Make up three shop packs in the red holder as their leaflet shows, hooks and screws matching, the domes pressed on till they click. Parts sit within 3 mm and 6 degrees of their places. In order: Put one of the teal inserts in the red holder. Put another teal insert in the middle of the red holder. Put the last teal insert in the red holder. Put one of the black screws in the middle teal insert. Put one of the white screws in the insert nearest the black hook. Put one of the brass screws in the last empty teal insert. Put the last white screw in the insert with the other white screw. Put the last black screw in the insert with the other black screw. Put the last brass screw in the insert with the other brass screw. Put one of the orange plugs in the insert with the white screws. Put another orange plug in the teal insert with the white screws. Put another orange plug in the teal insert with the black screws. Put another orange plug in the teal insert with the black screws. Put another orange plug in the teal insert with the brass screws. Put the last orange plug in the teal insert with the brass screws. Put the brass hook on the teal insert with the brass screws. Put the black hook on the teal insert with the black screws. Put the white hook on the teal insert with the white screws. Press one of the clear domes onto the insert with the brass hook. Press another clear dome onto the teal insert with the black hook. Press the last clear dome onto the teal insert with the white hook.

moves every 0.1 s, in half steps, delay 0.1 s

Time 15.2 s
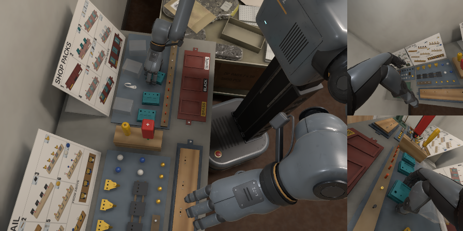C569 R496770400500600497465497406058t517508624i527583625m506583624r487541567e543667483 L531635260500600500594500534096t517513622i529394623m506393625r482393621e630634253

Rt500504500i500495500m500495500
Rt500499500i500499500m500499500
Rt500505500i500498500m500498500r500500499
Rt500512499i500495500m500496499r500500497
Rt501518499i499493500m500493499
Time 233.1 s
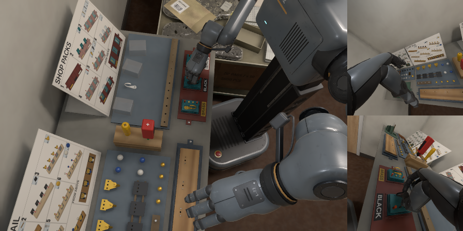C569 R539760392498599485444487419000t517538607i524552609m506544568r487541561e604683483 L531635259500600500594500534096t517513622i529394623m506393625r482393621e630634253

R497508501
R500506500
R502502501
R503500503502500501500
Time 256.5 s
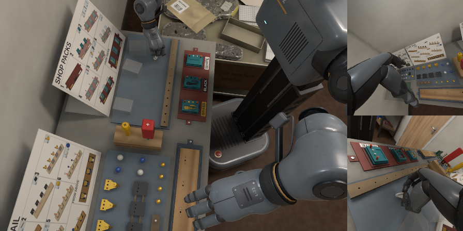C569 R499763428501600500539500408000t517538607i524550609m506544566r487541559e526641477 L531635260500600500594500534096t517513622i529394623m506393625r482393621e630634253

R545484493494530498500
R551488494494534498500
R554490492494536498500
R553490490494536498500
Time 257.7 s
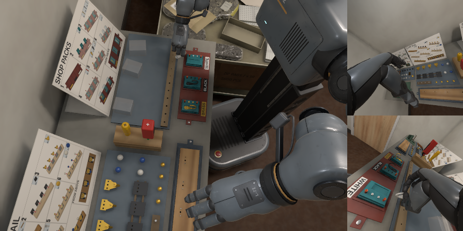C569 R526756423502599490477491403000t517538607i524550609m506544566r487541559e557640498 L531635259500600500594500534096t517513622i529394623m506393625r482393621e630634253

R526496495496516499500
R526494495498516499500
R527494495497518501500
R539494493496524500500
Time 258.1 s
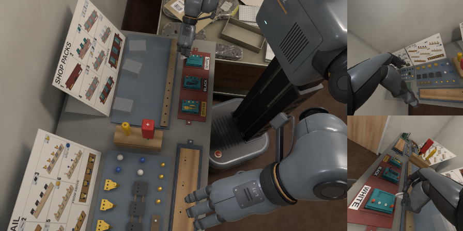C569 R532755422502599488465489407000t517538607i524550609m506544566r487541559e574646502 L531635260500600500594500534096t517513622i529394623m506393625r482393621e630634253

R548494492496530499500
R544502495496530499500
R534514496498524499500
R518526496498512499500
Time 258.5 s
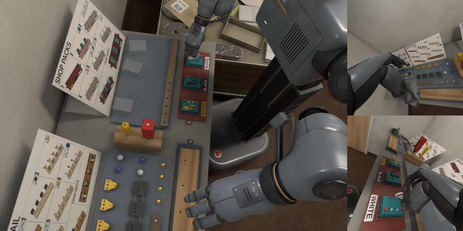C569 R541755421500599484445487417000t517538607i524551609m506544566r487541559e600656500 L531635260500600500594500534096t517513622i529394623m506393625r482393621e630634253

R504528500500504500500
R498520499
R500510500
hold
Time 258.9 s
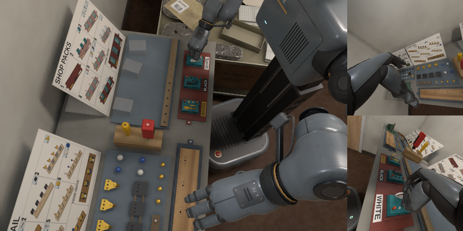C569 R542760420499599484442487419000t517538607i524551609m506544566r487541559e603659498 L531635260501600500594500534096t517513622i529394623m506393625r482393621e630634253

R502500501
hold
hold
hold
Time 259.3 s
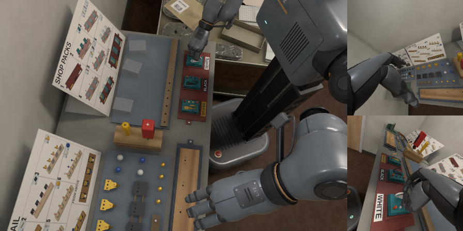C569 R543760421499599485443487419000t517538607i524551609m506544566r487541559e602659498 L531635259500600500594500534096t517513622i529394623m506393625r482393621e630634253

hold
hold
R500500500497500501500i500496498r500501500
R498504506490502505500
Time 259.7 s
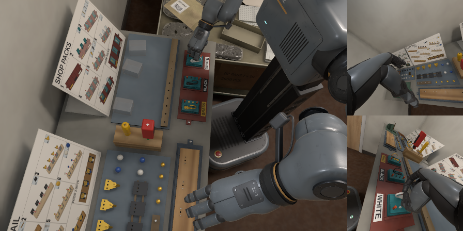C569 R542760421499599484443487419000t517538607i524550609m506544566r487541559e602659498 L531635260500600500594500534096t517513622i529394623m506393625r482393621e630634253

R494508511485504507500
R495510509487504506500
R499508504
hold
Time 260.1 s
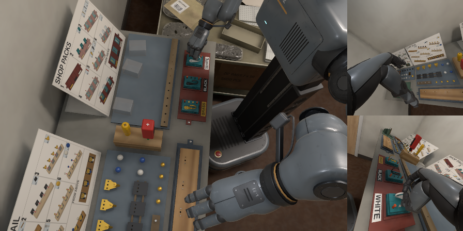C569 R541762422495597475442477422000t517538607i524550609m506544566r487542559e600659499 L531635260500600500594500534096t517513622i529394623m506393625r482393621e630634253

R500502500
R500502504503500499500
R500500504507500498500
R501500498513500499500
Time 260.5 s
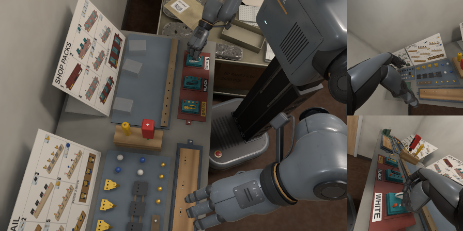C569 R541762422495597477441479422000t517538607i524550609m506544566r487542559e601659498 L531635259500600500594500534096t517513622i529394623m506393625r482393621e630634253

R499502491522500498500
R500504489522500498500
R501504492515500499500t500502500i500497498
R500502496t500501500i500499499
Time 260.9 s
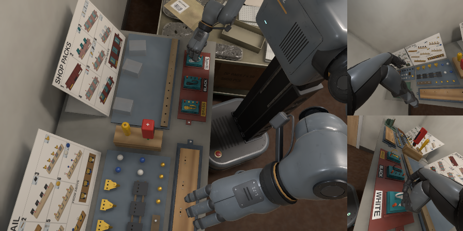C569 R541763421497600491441491420000t517538607i524550609m506544566r487542559e608665494 L531635259500600500594500534096t517513622i529394623m506393625r482393621e630634253

R500502500503500499500t500499500i500501500
Rt500498500i500502500
Rt500497500i500502500
Rt500497500i500503500
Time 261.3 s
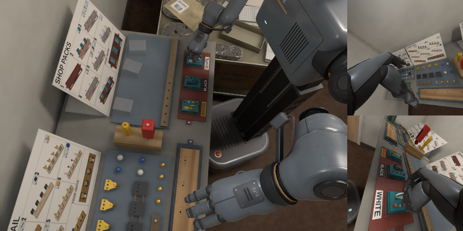C569 R541763421497600493441493419000t517536607i524552609m506544566r487542559e609665494 L531635260500600500594500534096t517513622i529394623m506393625r482393621e630634253

Rt501494500i501507500m500500501r500500501
Rt501493500i501510500m500500505r500499504
Rt501496500m500500506r500499505
Rt500500501m500500506r500499505
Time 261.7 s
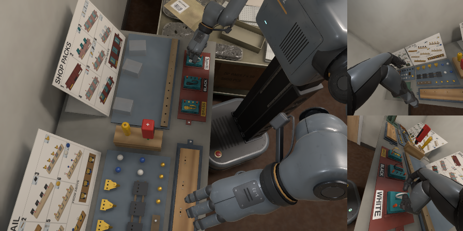C569 R541763421497600493441493419005t518530607i525560609m506544569r487541562e609665494 L531635259500600500594500534096t517513622i529394623m506393625r482393621e630634253

R500498500i500501500m500500504r500499504
R499484502
R500470506
R500466517m500500501
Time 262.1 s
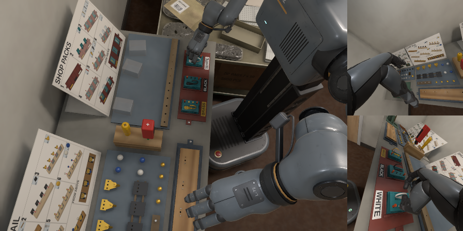C569 R541761421497600493441493420005t518531608i525562609m506544574r487540566e609663495 L531635260500600500594500534096t517513622i529394623m506393625r482393621e630634253

R499470525
R497480520
R498490510
hold
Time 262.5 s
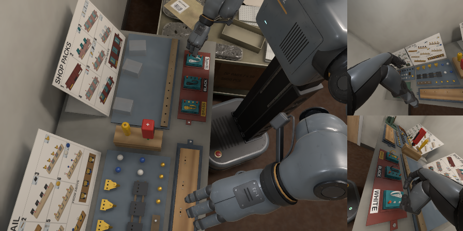C569 R541755426497600493441493420005t517531608i525562609m506544575r487540566e608656498 L531635260500600500594500534096t517513622i529394623m506393625r482393621e630634253

hold
R500498500
hold
hold
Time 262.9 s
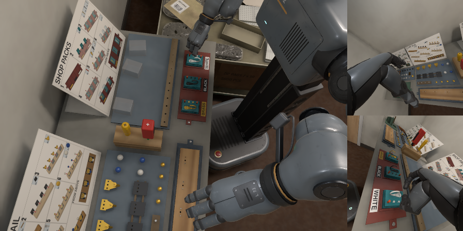C569 R541755426497600493441493420005t517531608i525562609m506544575r487540566e608655498 L531635260500600500594500534096t517513622i529394623m506393625r482393621e630634253

hold
R500496500
R500494500
R500496500
R500498500
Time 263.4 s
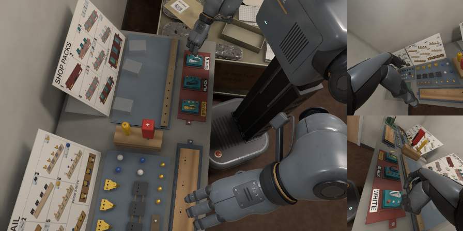C569 R541754426497600493441493420005t517531608i525562609m506544575r487540566e608655498 L531635259500600500594500534096t517513622i529394623m506393625r482393621e630634253

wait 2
Rt500499501i500501502m500500501
Rt499492508i501510511m500501512
Rt499477515i502526516m500515534
Rt499465513i503537511m500538545
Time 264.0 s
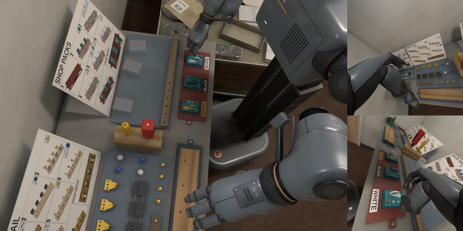C569 R541754426497600493441493420021t517522617i526574621m506545590r487540566e608655498 L531635260500600500594500534096t517513622i529394623m506393625r482393621e630634253

Rt501468506i503531503m500558535
Rt501479500i501515499m500543517
Rt501490498i501506498m500527501
Rm500511499
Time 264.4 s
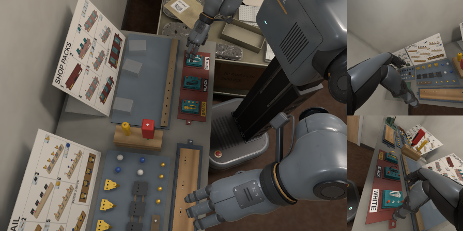C569 R541754426497600493441493420096t517489622i529604624m506600626r487540566e608655498 L531635260500600500594500534096t517513622i529394623m506393625r482393621e630634253

hold
Rt500499500i500501500m500503500
hold
hold
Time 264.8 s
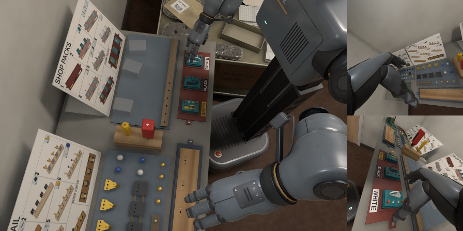C569 R541754426497600493441493420096t517487622i529607623m506607625r487540566e608655498 L531635260500600500594500534096t517513622i529394623m506393625r482393621e630634253

hold
R493488495500502500500t500504501i499495501m500496499
R482478485500506500500m500495499
R458486465500518500500m500495500
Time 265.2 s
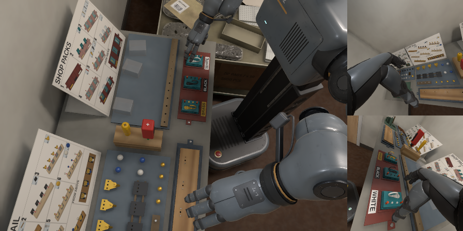C569 R539751425497600493439493421095t517490623i529602624m506603624r487540566e608656497 L531635260500600500594500534096t517513622i529394623m506393625r482393621e630634253

R431498444501528498500t500502501
R420500434503532499500
R416500432502534501500
R416502432502534501500
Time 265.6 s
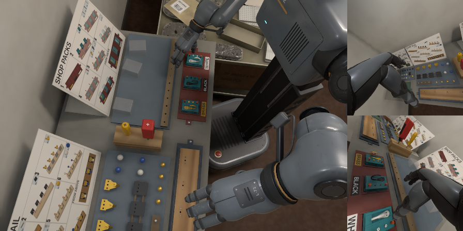C569 R523751411496600495422494437092t517492623i529601624m506601625r487540566e611682481 L531635260500600500594500534096t517513622i529394623m506393625r482393621e630634253

R416502432501534498500
R416502432501534498500
R418502433502534501500
R416502434502534501500
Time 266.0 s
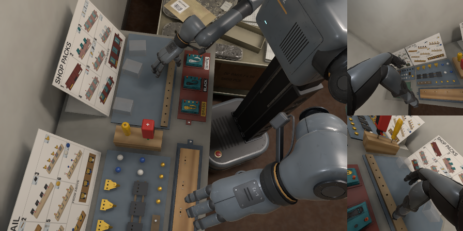C569 R504752396497600496409496460092t517492624i529601624m506601625r487540566e602702458 L531635260500600500594500534096t517513622i529394623m506393625r482393621e630634253

R416502432502534501500e424542412
R418502433502534501500e402526442
R416502434502534501500e387514460
R415502436500534500500e378502461
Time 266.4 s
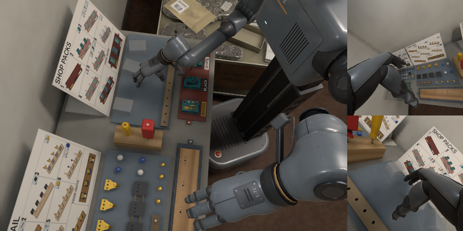C569 R486752380497600498401497485092t517492624i529601624m506601625r487540566e581708443 L531635259500600500594500534096t517513622i529394623m506393625r482393621e630634253

R414502438501534498500e385492448
R419502438501534498500e389480442
R425500438500530500500e394470446
R439498452500524500500e414468457
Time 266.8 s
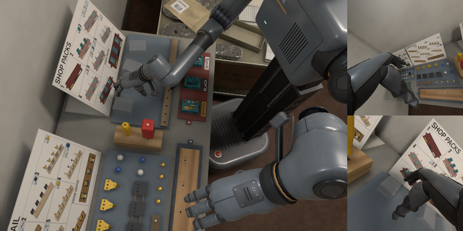C569 R468753366499600500400499510092t517492624i529601624m506601625r487540566e556704430 L531635259500600500594500534096t517513622i529394623m506393625r482393621e630634253

R455500466500518500500e438470466
R474502484499510502500e462480482
R491504495499504502500e482490497
R498504499e493496502
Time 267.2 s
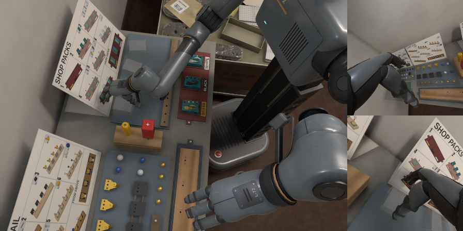C569 R461754361498600500402498519092t517492624i529601624m506601625r487540566e546700426 L531635259500600500594500534096t517513622i529394623m506393625r482393621e630634253

Re497500501
hold
hold
hold
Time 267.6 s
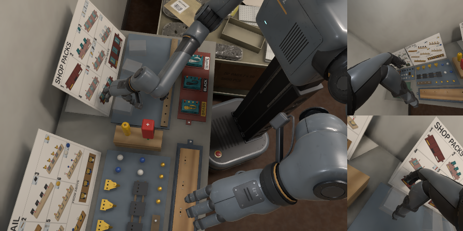C569 R461754361498600500402498519092t517492624i529601624m506601625r487540566e546700426 L531635259500600500594500534096t517513622i529394623m506393625r482393621e630634253

hold
R503512497
R507524492500498500500
R507532492
R504534495e496496500
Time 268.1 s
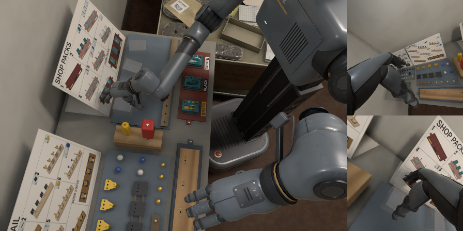C569 R462757360498600500402498518092t517492624i529601624m506601625r487540566e546700425 L531635260500600500594500534096t517513622i529394623m506393625r482393621e630634253

R501528498e488494504
R499518502e490494505
R501510503
hold
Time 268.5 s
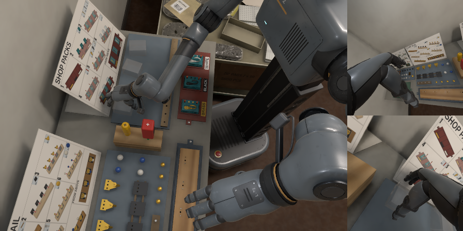C569 R463763360498600500402498518092t517492624i529601624m506601625r487540566e544699425 L531635259500600500594500534096t517513622i529394623m506393625r482393621e630634253

hold
Rt499503500i500496500m500497500
Rt499505500i499493500m500495500
Rt500505500m500495500
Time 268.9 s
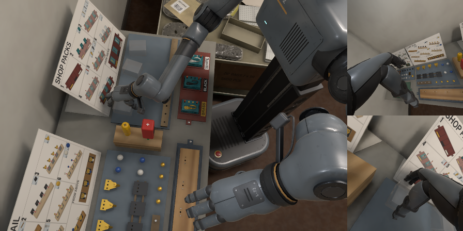C569 R463763360498600500402498518085t517495624i528597624m506598625r487540566e544699425 L531635259500600500594500534096t517513622i529394623m506393625r482393621e630634253

Rt500504500i499494500m500495500
R500500500t500504500i499494500m500495500
Rt500504500i499494500m500495500
Rt500499500i500499500m500495500
